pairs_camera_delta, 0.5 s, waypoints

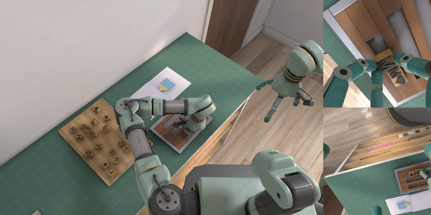R 416 -17 895, -1 54 84, -100 -2 0, 142, tips 0 -82 147, 71 41 147, -71 41 147. L 132 107 1111, -10 47 88, -73 -64 26, 19, tips 0 35 147, 7 -4 147, -7 -4 147. Base. Camera 1046, 1 -54 -84

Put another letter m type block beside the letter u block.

R: position x=+1 y=+0 z=+0 | L: position x=+0 y=+3 z=+5 rotation rx=+0.0 ry=+0.0 rz=-0.2 grip=-15 thumb thumb_x=+0 thumb_y=-8 thumb_z=-2 index index_x=-3 index_y=+5 index_z=-2 middle middle_x=+2 middle_y=+5 middle_z=-2 | base forward=+0 left=+0 turn_left=-0.1
